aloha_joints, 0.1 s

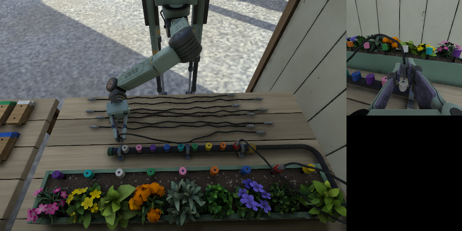R joints -9 112 119 114 -23 -103 51, 811 -227 119, 98 20 -5, 20 -98 4, 14. Torso joints 595. Base. Camera 1123 -18 716, -56 -1 -83, 1 100 -2
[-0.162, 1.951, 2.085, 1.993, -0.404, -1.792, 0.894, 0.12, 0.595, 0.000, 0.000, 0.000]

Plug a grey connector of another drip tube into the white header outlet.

[-0.161, 1.923, 2.118, 1.971, -0.325, -1.793, 0.932, 0.00, 0.595, 0.000, 0.000, 0.000]
